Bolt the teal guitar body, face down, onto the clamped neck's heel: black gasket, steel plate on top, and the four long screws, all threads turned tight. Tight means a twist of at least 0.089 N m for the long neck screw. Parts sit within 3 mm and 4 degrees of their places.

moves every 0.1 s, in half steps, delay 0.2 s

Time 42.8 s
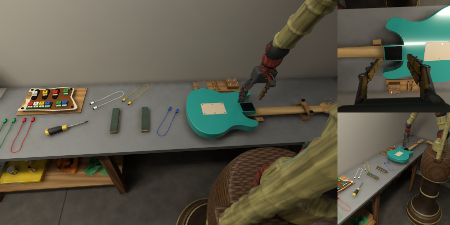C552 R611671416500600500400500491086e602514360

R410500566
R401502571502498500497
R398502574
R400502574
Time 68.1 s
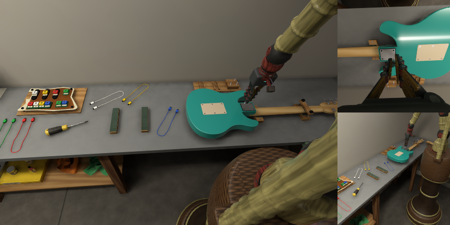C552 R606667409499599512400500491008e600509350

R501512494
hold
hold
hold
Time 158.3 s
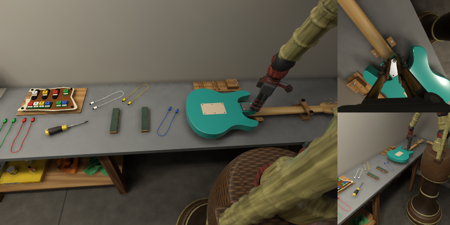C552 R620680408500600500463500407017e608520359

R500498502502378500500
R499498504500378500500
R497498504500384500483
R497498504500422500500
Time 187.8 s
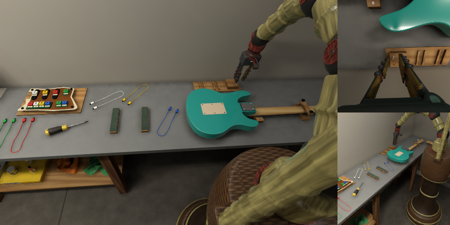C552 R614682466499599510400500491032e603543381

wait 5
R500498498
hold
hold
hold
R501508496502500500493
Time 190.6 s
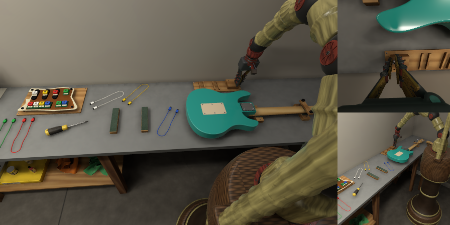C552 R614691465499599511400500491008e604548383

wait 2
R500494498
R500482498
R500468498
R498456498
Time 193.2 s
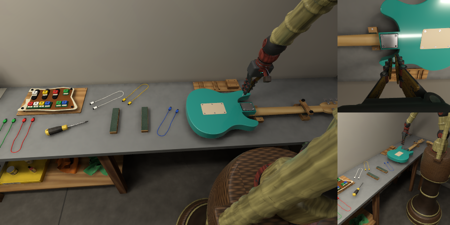C552 R607667422499599512400500491008e600514355

R497514483
R499510494
R501502496
hold
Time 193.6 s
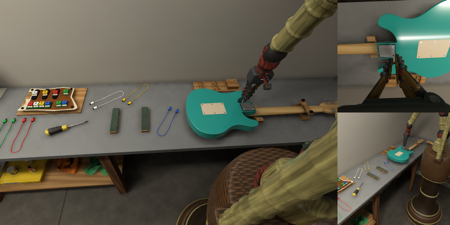C552 R605670415499599510400500491008e599513352

hold
hold
hold
hold
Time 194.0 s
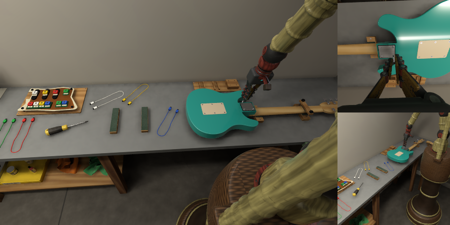C552 R605670415499599511400500491008e599513352

hold
hold
hold
R503502496
R503506496
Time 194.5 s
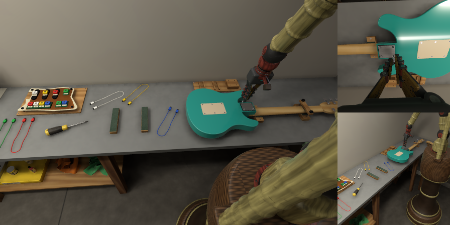C552 R605670415499599511400500491008e599513352

R503508496
R502504498
R500504498
R500504498
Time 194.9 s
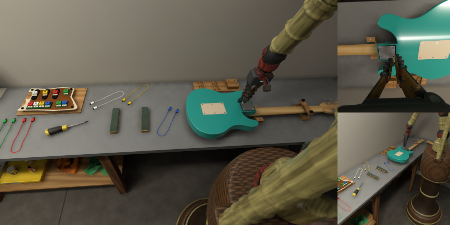C552 R606672415499599510400500491008e599514352

hold
R500502498
R500504498
R500506498
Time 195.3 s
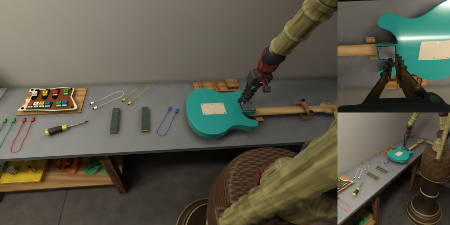C552 R606673415499599510400500491008e599515353

hold
hold
hold
R501508496
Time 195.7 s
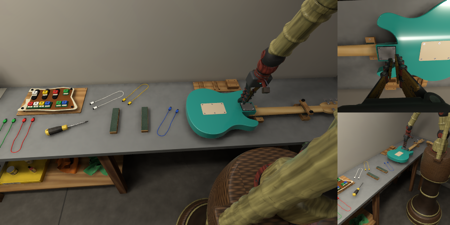C552 R606674415499599510400500491008e599516354

R501522496
R500528498
R500522498
R499514496
R499508496500502500500
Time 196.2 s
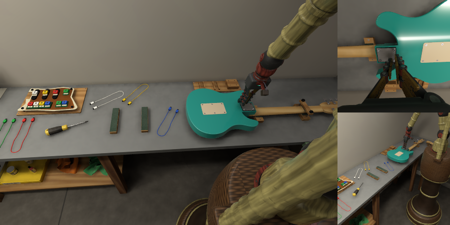C552 R606678415499599510400500491008e600518356

R500500500496514501500
R498500502490530500500
R496500501489562502500
R494500501491590502500
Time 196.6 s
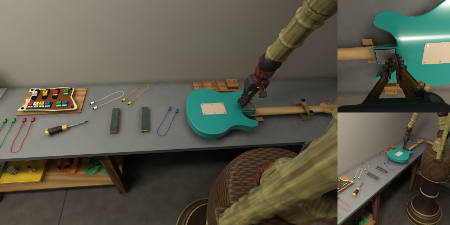C552 R606681414499600509400500495008e600520358

R493500503493608503500
R495500503495616505500
R495502505499618504500
R497502506500618502500
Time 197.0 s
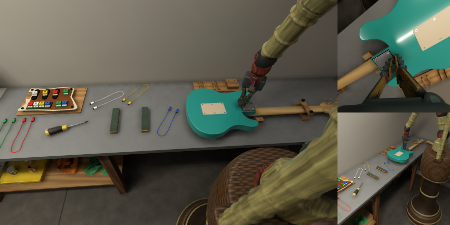C552 R605681415501600502409500542008e598521361

R499502506500618500500
R499502506500620500500
R501502506500620500500
R503502505502620500500
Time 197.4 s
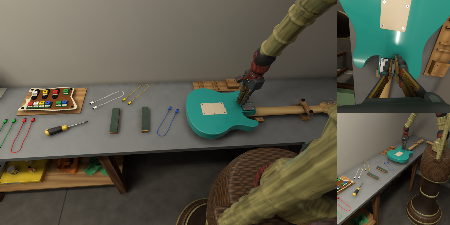C552 R604681416500600500473500596008e598522362

R503502505502618500500
R506502503500618500500
R506502503500620500500
R506502501500616500510
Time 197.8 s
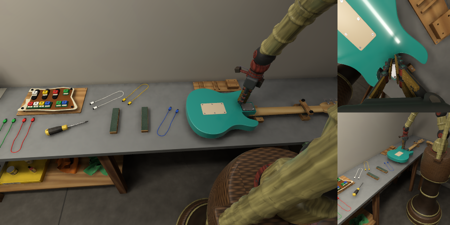C552 R604681418500600500564500577008e598523363

R504502501500580500500
R500500498500534498500
hold
Re503498515
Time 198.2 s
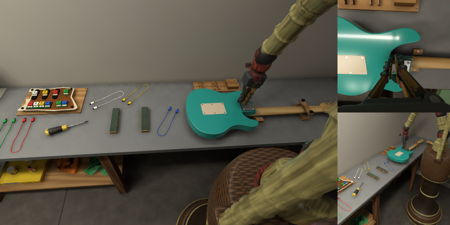C552 R605681419499600500599501512008e599523363

R500498498
R501496496502498500500
R502494492502460502500
R498490487500412500500
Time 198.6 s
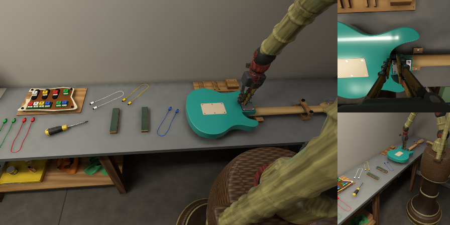C552 R605681419500600500600500509018e599523364

R498492489500386500500
R497494493500378500500
R499496496500378500500
R499498496500378500500
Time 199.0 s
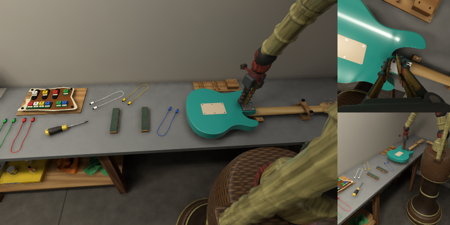C552 R605680418500600500588500548018e599522363

R501498496500378500500
R501496494500378500500
R501496494500378500500
R503496494500378502500
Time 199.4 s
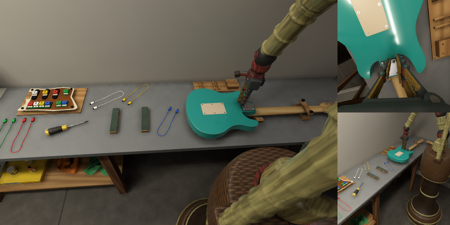C552 R605681417500600500506500600018e599522363

R503496496500378502500
R505498497502376500500
R505498497502376500500
R505496497500378500500
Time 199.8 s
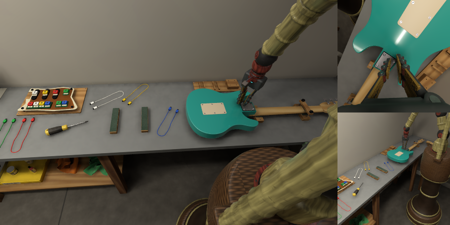C552 R605680416500600500426500567018e599521362

R504496499500378500500
R504498499500378500500
R502498500500378500500
R502496500502378500500
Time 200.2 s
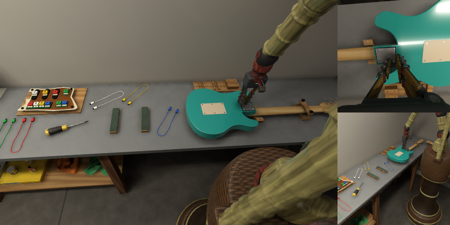C552 R606680416500600500401500484018e600521362

R502496500502378500500
R502498500500378500500
R502498502500378500500
R500498502500378500500
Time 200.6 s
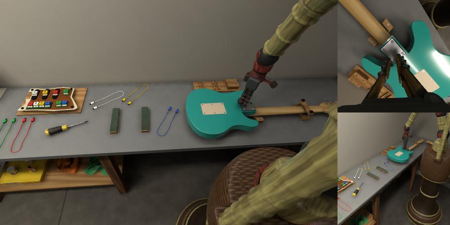C552 R606680417499600501451500413018e600522362

R500496502502378500500
R500498502502376500500
R499498504502376500500
R497498504500380500482
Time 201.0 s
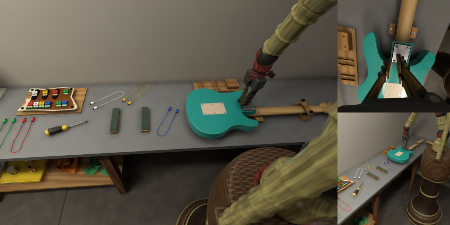C552 R606680417500600500538500407018e600522363

R498498502500418500500
hold
R500498498502494500500
R500496498
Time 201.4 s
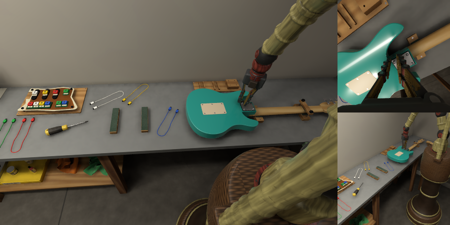C552 R606681418500600500591500459018e599523363

hold
hold
hold
hold
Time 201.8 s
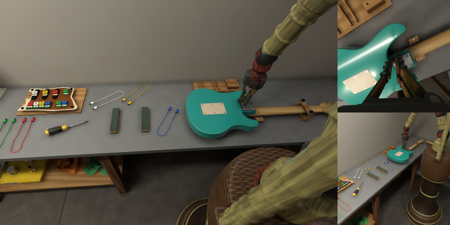C552 R606681418500600501594501465009e600523363

hold
hold
hold
R500496498500550500500
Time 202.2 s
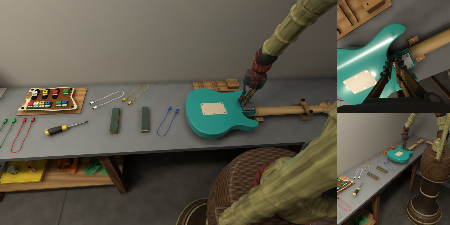C552 R606681418500600501594500465008e600523363

R503496496500600500500
R505496495500622500500
R503496493500624500500
R502496492500624500500
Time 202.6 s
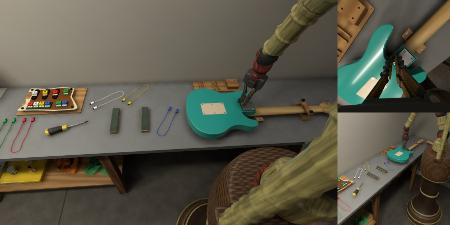C552 R607681418500600501576501435008e600523363

R500496492500624500500
R499496494500624502500
R497496493500624502500
R497496493500624500500
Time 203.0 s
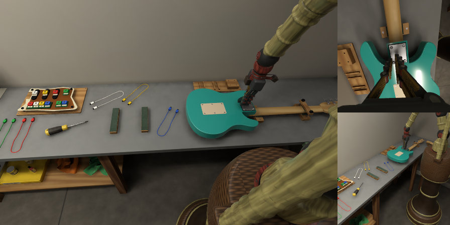C552 R607681416500600501486501401008e600522362

R495496495500624500500
R494496497500624500500
R494496497500624502500
R494496499500624502500
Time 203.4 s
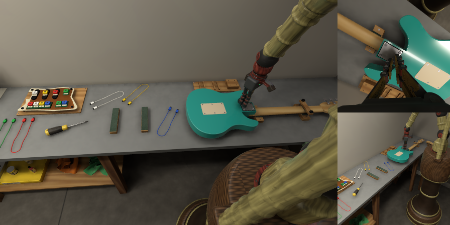C552 R607681415500600500414500450008e600522362

R494496501500624500500
R494496501500624500500
R495496503502624500500
R497496504502622500500
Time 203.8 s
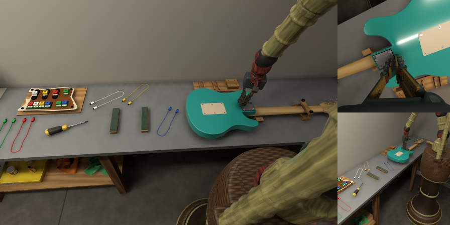C552 R605681415500600500403500526007e599522362

R497494506500622500500
R499494506500622500500
R501494506502622500500
R501494504502622498500
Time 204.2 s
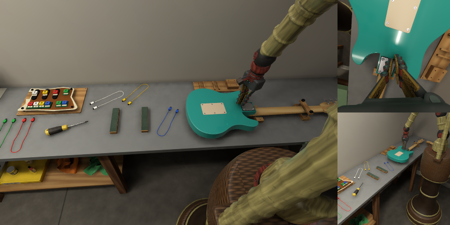C552 R604681416500600500460500592007e598522363

R503494505500622498500
R503494505500622500500
R506494503500622500500
R506494501500622500500
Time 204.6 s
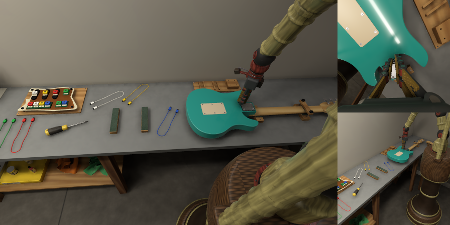C552 R604681418500600500557500582007e598523363

R506494501500614498510
R504494499500574498500
R500494498500528500500
hold
